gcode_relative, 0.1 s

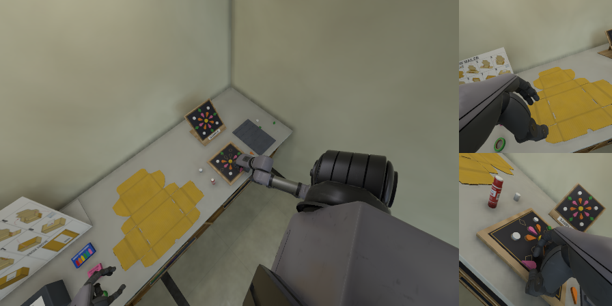R 283 -356 795, 0 0 -100, 99 -10 0, 14, tips 16 26 108, 23 65 110, 5 43 74, -11 40 66, -27 38 59. L 440 282 1013, -7 -34 -94, -98 18 1, 50, tips 15 -14 124, 23 -79 125, 5 -79 125, -11 -41 66, -27 -38 59. Base. Head -60 65. Camera 190 -53 1660, 21 -37 -90, -87 -50 0

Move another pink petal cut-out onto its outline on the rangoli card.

T1 G91 G1 X0.3 Y0.1 Z-0.5 A0.0 B0.0 C0.0 S9.9
T1 M100 (thumb) 0.1 1.8 0.1
T1 M100 (index) -0.2 -1.5 0.0
